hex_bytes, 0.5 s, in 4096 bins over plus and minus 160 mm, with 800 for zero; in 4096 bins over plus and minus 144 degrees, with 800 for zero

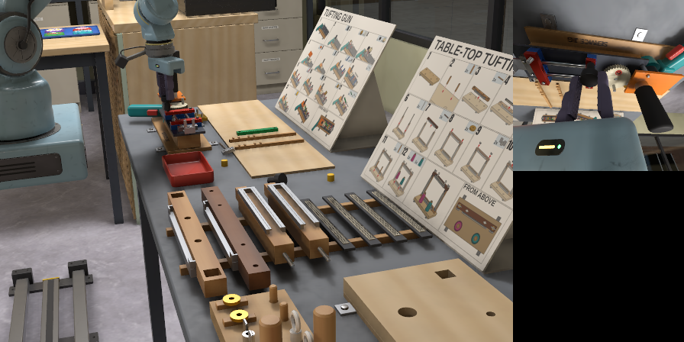R -232 356 1590, 1 100 1, -57 0 82, 25. Base. Camera 1218, -1 33 94, 100 4 0

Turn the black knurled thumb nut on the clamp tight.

7777A98017FE7FAB8CCA4800800800
